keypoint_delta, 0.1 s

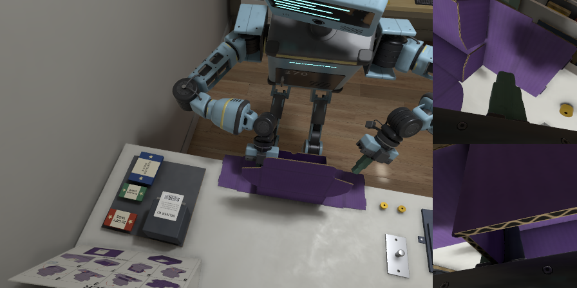R 84 972 490, -10 84 -53, 98 -1 -21, 3. L 403 901 470, -48 82 -30, 88 45 -18, 0. Base. Camera 1812, -6 83 55, 100 7 0

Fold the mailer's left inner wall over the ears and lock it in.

R499512499506500499497500501 L556530497472487508468476508
